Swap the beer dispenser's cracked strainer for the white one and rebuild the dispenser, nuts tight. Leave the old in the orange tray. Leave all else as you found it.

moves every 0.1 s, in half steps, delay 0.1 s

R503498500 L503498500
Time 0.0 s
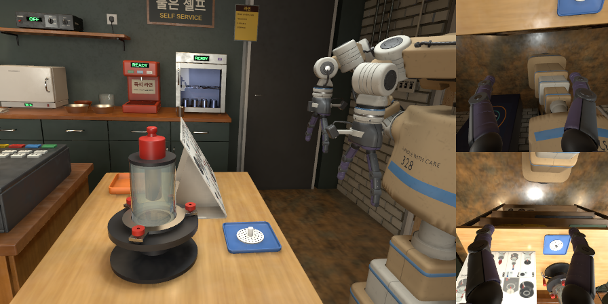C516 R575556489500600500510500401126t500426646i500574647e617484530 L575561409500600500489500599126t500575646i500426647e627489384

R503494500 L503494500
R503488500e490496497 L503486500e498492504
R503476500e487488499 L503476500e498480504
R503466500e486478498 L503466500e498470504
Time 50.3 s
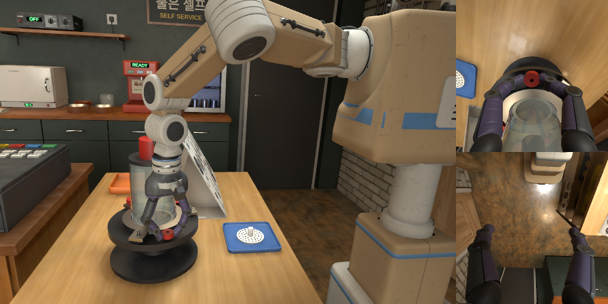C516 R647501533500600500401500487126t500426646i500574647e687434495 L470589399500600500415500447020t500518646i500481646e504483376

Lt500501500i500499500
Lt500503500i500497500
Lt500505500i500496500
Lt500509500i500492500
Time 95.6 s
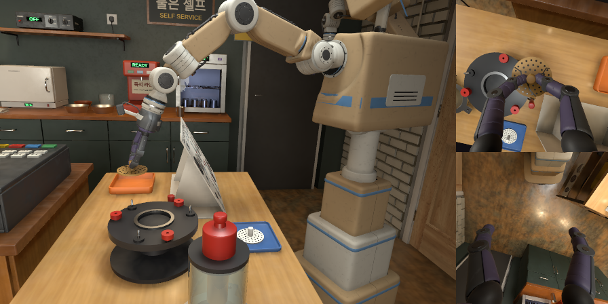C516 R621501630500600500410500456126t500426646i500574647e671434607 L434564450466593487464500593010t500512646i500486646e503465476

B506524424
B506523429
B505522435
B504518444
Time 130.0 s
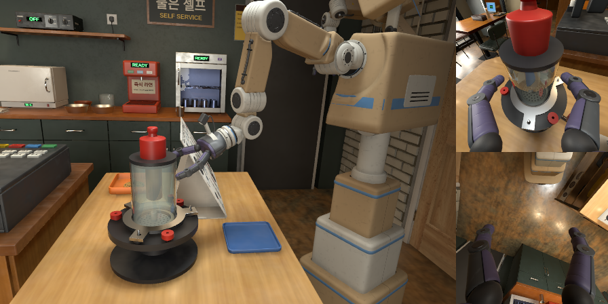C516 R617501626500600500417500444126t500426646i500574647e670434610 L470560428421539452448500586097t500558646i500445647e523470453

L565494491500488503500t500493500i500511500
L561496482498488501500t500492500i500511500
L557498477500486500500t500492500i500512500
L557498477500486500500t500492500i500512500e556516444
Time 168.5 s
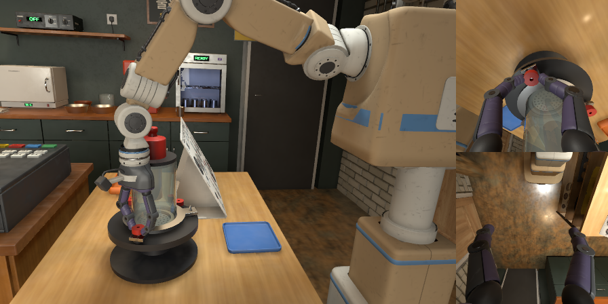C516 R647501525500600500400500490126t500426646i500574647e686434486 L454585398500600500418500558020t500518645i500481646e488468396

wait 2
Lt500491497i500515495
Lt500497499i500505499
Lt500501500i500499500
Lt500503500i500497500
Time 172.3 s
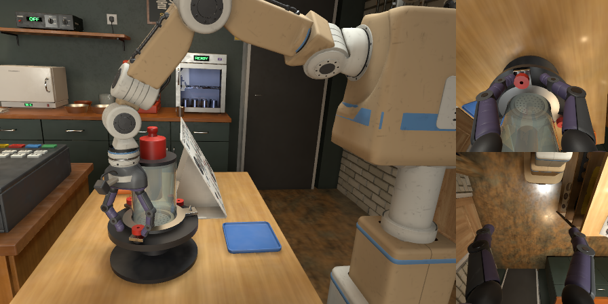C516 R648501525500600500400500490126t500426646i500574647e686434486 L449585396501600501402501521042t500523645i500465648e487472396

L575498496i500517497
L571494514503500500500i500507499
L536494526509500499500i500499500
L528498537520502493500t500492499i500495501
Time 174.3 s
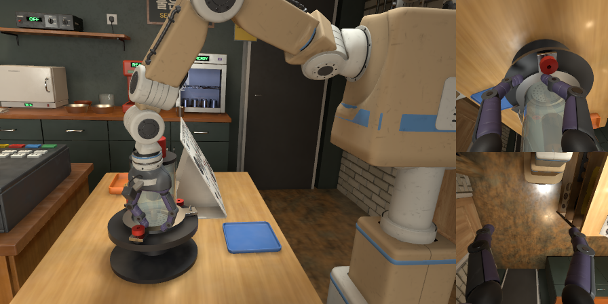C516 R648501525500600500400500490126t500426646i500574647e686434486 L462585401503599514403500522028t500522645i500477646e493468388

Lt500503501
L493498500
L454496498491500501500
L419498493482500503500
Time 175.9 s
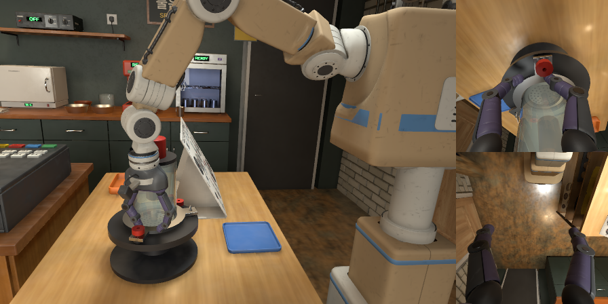C516 R647501525500600500400500490126t500426646i500574647e686434486 L460586401503599512402500522032t500526647i500478646e491468390

L436498486482500503500t500496499
L468500476483500504500t500502500
L477498460489500505500t500504501i500508499
L483500458495502503500i500515498
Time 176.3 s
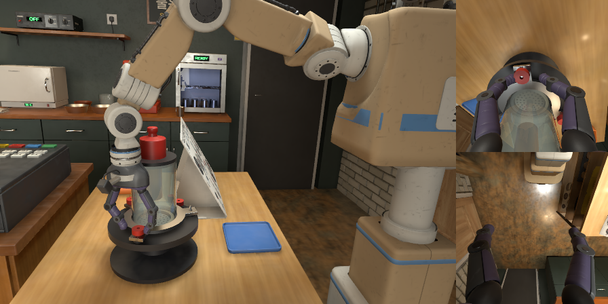C516 R648501526500600500400500490126t500426646i500574647e686434486 L450585398502600501402501521041t500521645i500464648e487471397

L527500476i500518497e514488478
L575498496i500517497
L569494515503500500500i500507498
L537492525509500499500i500499500
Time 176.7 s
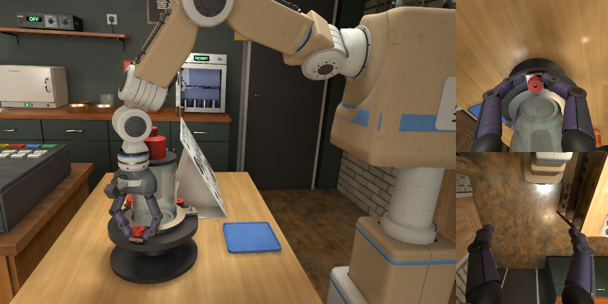C516 R647501525500600500400500490126t500426646i500574647e686434486 L456586394500600500402500522030t500527647i500481646e489469393

L527498535520502493500i500495501
L522498531524500493500t500488498
L476496514508500497500t500486498
L428496499491500501500t500489498
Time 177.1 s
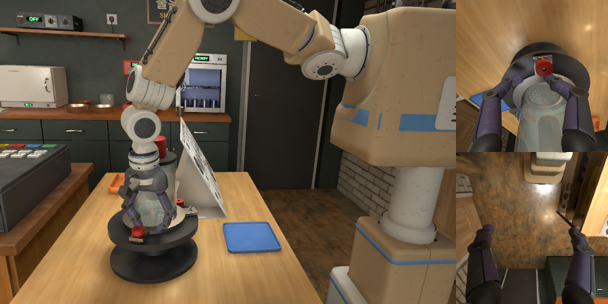C516 R647501525500600500400500490126t500426646i500574647e686434486 L460586401503599512402500522032t500526646i500478646e491468389

L434500485482500503500t500496499
L468500476483500504500t500502500
L477498460489500505500t500504501
L483498458t500504501i500515498
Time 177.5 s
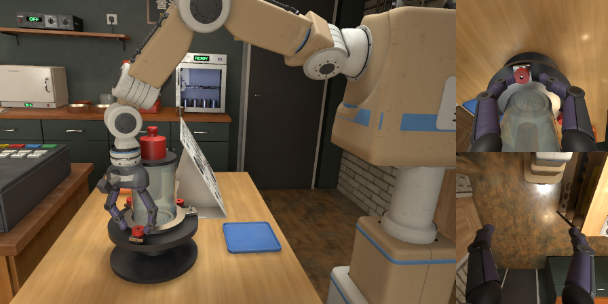C516 R648501526500600500400500490126t500426646i500574647e686434486 L450585398502600501402501522041t500521645i500464648e487471396

L527498476i500519497
L575498496i500517497
L571494514503500500500i500507499
L538494527509500499500i500498501
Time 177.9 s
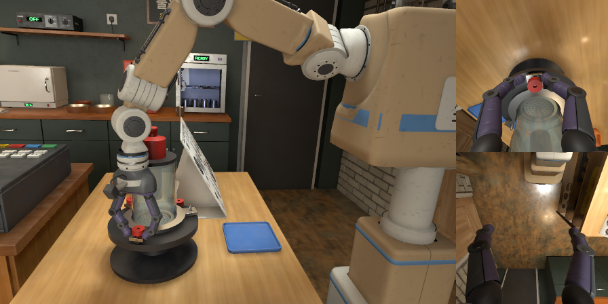C516 R647501525500600500400500490126t500426646i500574647e686434486 L456586394500600500402500522030t500527647i500481645e489469393

L528498537518502495500t500493498i500495501
L526500538524502493500t500488498i500495501
L499498523517500493500t500485497
L466496511508494497500t500489497
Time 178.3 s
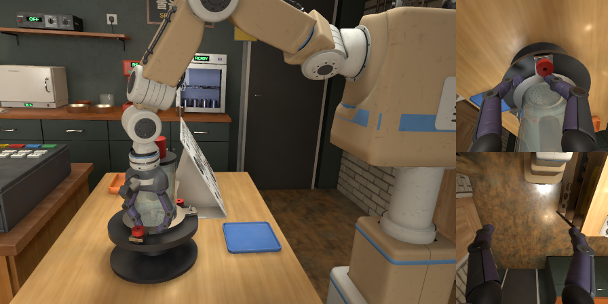C516 R647501525500600500400500490126t500426646i500574647e686434486 L460586401503599512402500522031t500525646i500478646e491467390

L466498500497468500500t500499500e493522500
L481500491490440497500t500503501
L496498483488426496500t500504501
L500496483486422498500
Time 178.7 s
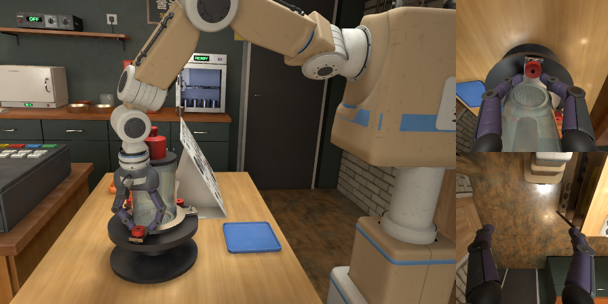C516 R647501525500600500400500490126t500426646i500574647e686434486 L454586401502599510400502492029t500522646i500477647e490471390

L500496486486424498500
L500498486486430498500t500501500
L500498490492454499500
hold
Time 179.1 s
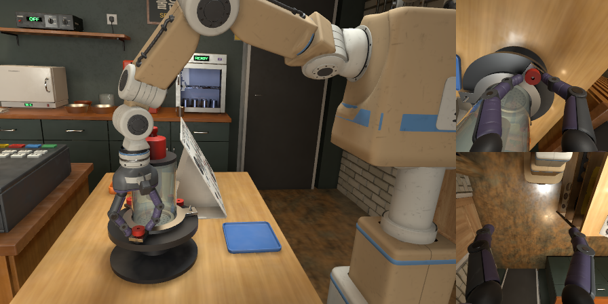C516 R647501525500600500400500490126t500426646i500574647e686434486 L454586398500600501418501443030t500524646i500477647e490472389

hold
hold
Lt500496500i500505500
L502498499
Lt500496500i500505500
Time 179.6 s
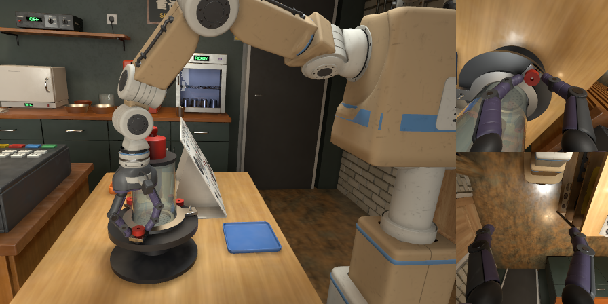C516 R647501525500600500400500490126t500426646i500574647e686434486 L454586398500600500419501441029t500524646i500478647e490472389

Lt500499500i500501500
Lt500486495i500522491
Lt500472486i500541476
Lt500463478i500551462
Lt500466480i500547466
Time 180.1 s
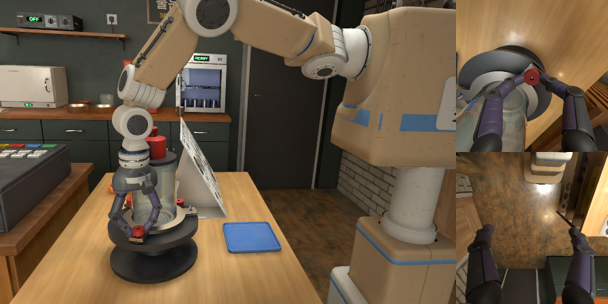C516 R647501525500600500400500490126t500426646i500574647e686434486 L454586398500600501419501441020t500519645i500482646e490473389

L504494495498510501500t500466480i500548466
L509494491498528501500t500466480i500548465
L509494491498542501500
L508494490497546500500
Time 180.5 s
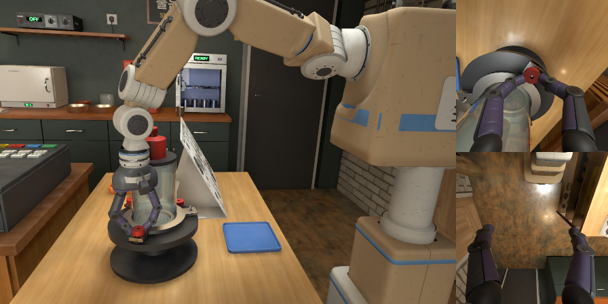C516 R647501525500600500400500490126t500426646i500574647e686434486 L453586399500600501412500452017t500517644i500484645e490472389

L506494488497546500500
L506494488498548501500
L506494488498546501500
L504494488497546500500
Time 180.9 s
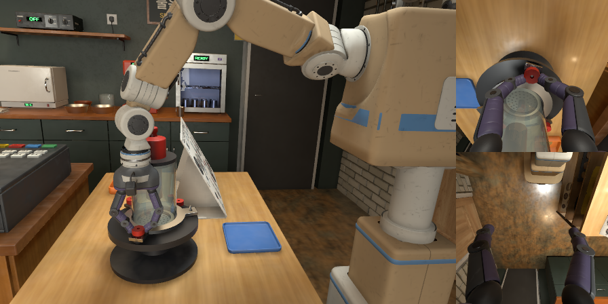C516 R647501525500600500400500490126t500426646i500574647e687434486 L454586399499600501401499485017t500517644i500484645e489470392

L504494488497548500500
L502494486498548501500e497498507
L502494486498546501500
L501494487498548501500
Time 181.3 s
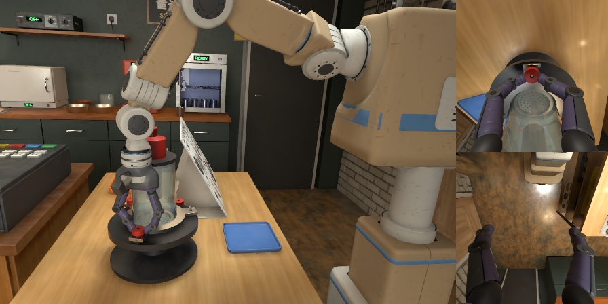C516 R647501525500600500400500490126t500426646i500574647e686434486 L454586399500600501402500518017t500517644i500484645e489469394

L500494486498540501500
L500494486498528501500
L498494487498520501500
L497494485498518501500
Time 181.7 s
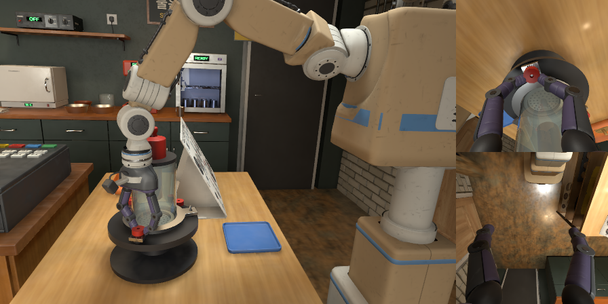C516 R647501525500600500400500490126t500426646i500574647e686434486 L455586399500600501409500542016t500517644i500484645e488469396

L497494485498518501500
L497494485497516502500
L497494485497516502500
L495494486498518501500
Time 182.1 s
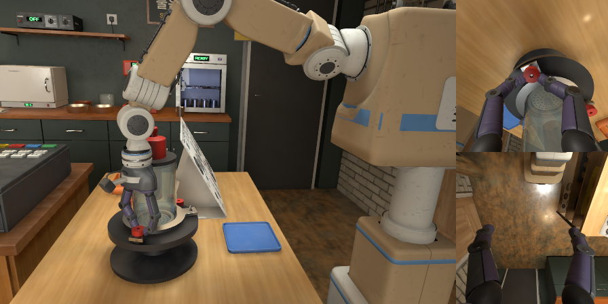C516 R647501525500600500400500490126t500426646i500574647e686434486 L455586399500600501414500552016t500517644i500484645e488468396

L495494486498518501500
L495494486497518502500
L495494486498518504500
L495494486500518503500
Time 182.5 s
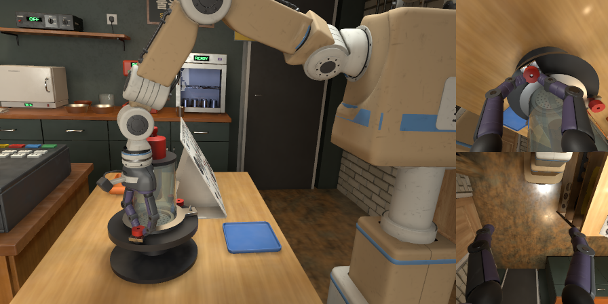C516 R647501525500600500400500490126t500426646i500574647e686434486 L455586399501600501421500561016t500517644i500484645e487468398

L494494485498518501500
L490492482497516502500
L495492482497516502500t500473483i500530476
L496492483493516505500
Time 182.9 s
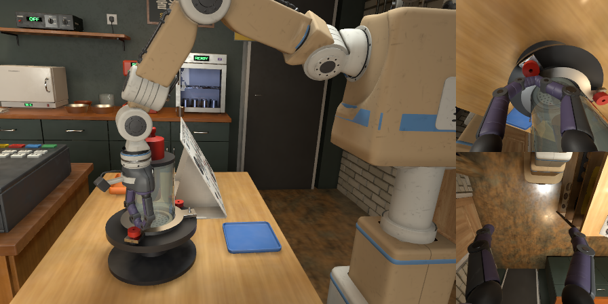C516 R647501525500600500400500490126t500426646i500574647e686434486 L455586400502600503429499570000t500508641i500502638e487468398

L496492483493516505500
L503496498501496502500i500531474
L503498498500492503500t500470481
Li500532474
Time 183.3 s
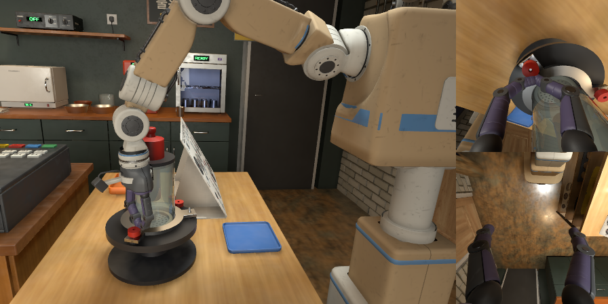C516 R647501525500600500400500490126t500426646i500574647e686434486 L455586400504600505429499571000t500509642i500501639e487468398

hold
Li500533473
L502496496i500533472
L502490496t500470480
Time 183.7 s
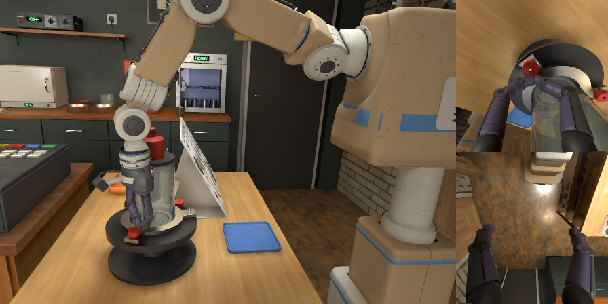C516 R647501525500600500400500490126t500426646i500574647e686434486 L455586400503600504430499571000t500508643i500501640e487468398

L501484494497498502500
L499480491495494503500i500534471
L496478488495490503500
L491480484495486503500t500471481i500534472
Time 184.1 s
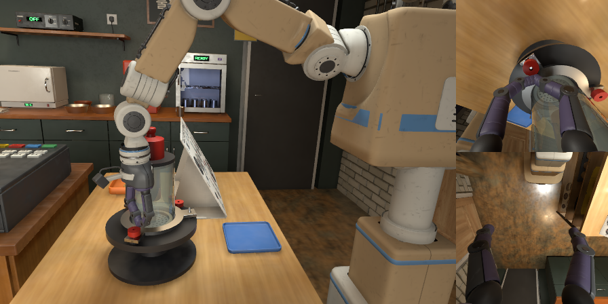C516 R647501525500600500400500490126t500426646i500574647e686434486 L455584399502600503428499569000t500507643i500501640e488467398

L491484484495484503500t500471480
L490490490495482503500t500506503i500490506
L495494493497486502500t500501503i500494507
L500496497498492501500i500495506
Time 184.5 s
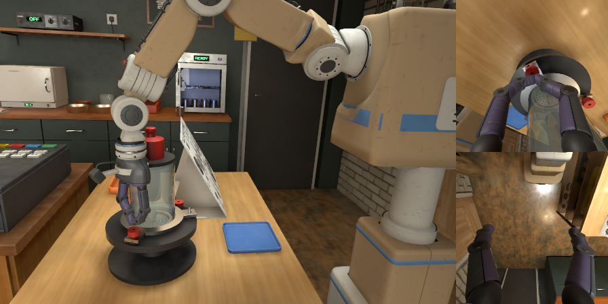C516 R647501525500600500400500490126t500426646i500574647e686434486 L452581396500600500420500560000t500511645i500499642e489465397

Lt500496500i500499503
Lt500494500
L503496498500498500500t500492496i500511494
L502498499502486499500t500498497i500505496
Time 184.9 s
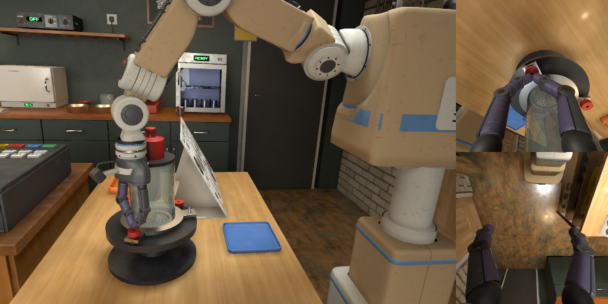C516 R647501525500600500400500490126t500426646i500574647e686434486 L452581396499600499419500558000t500508647i500494647e489465397

L502498499502472499500t500510499i500491499
L502496499500462500500t500518500i500479500
L502496499500460500500t500517501i500478501
L503496498500462500500
